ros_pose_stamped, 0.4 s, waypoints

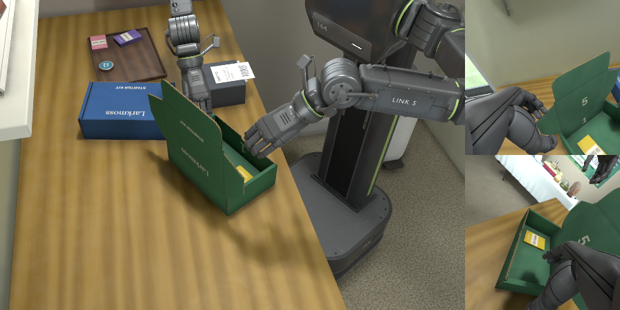R 498 -115 117, -5 -8 -100, 39 92 -9, 81, tips 12 -10 103, 18 89 104, 3 89 105, -11 90 102, -24 88 86. L 558 152 265, -7 -42 -91, -99 14 0, 36, tips 12 -15 104, 18 -64 105, 4 -64 105, -10 -64 102, -23 -66 92. Base. Camera 1058 618 958, -45 -50 -74, -75 66 1
right_pose: {position: {x: 0.4981, y: -0.1153, z: 0.1167}, orientation: {x: -0.200, y: -0.979, z: 0.042, w: 0.016}}
right_gripper: {position: 0.0806}
right_thumb: {thumb_x: 0.0124, thumb_y: -0.0102, thumb_z: 0.1033}
right_index: {index_x: 0.0178, index_y: 0.0886, index_z: 0.1044}
right_middle: {middle_x: 0.0034, middle_y: 0.0891, middle_z: 0.1053}
right_ring: {ring_x: -0.0107, ring_y: 0.0896, ring_z: 0.1019}
right_little: {little_x: -0.0237, little_y: 0.0876, little_z: 0.0859}
left_pose: {position: {x: 0.5585, y: 0.1519, z: 0.2654}, orientation: {x: 0.639, y: -0.738, z: 0.141, w: 0.166}}
left_gripper: {position: 0.0358}
left_thumb: {thumb_x: 0.0122, thumb_y: -0.0153, thumb_z: 0.1042}
left_index: {index_x: 0.0180, index_y: -0.0638, index_z: 0.1052}
left_middle: {middle_x: 0.0036, middle_y: -0.0635, middle_z: 0.1049}
left_ring: {ring_x: -0.0102, ring_y: -0.0643, ring_z: 0.1022}
left_little: {little_x: -0.0228, little_y: -0.0661, little_z: 0.0916}
base: {forward: 0.0000, left: 0.0000, turn_left: 0.000}

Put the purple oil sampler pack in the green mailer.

right_pose: {position: {x: 0.4692, y: -0.2709, z: 0.1193}, orientation: {x: -0.374, y: -0.924, z: 0.076, w: 0.036}}
right_thumb: {thumb_x: 0.0124, thumb_y: -0.0104, thumb_z: 0.1037}
right_index: {index_x: 0.0177, index_y: 0.0888, index_z: 0.1044}
right_middle: {middle_x: 0.0034, middle_y: 0.0893, middle_z: 0.1053}
right_ring: {ring_x: -0.0106, ring_y: 0.0891, ring_z: 0.1019}
right_little: {little_x: -0.0234, little_y: 0.0876, little_z: 0.0857}
left_pose: {position: {x: 0.5584, y: 0.1516, z: 0.2654}, orientation: {x: 0.639, y: -0.738, z: 0.140, w: 0.165}}
left_gripper: {position: 0.0360}
left_thumb: {thumb_x: 0.0124, thumb_y: -0.0150, thumb_z: 0.1042}
left_index: {index_x: 0.0180, index_y: -0.0639, index_z: 0.1051}
left_middle: {middle_x: 0.0036, middle_y: -0.0636, middle_z: 0.1049}
left_ring: {ring_x: -0.0102, ring_y: -0.0645, ring_z: 0.1022}
left_little: {little_x: -0.0228, little_y: -0.0662, little_z: 0.0916}
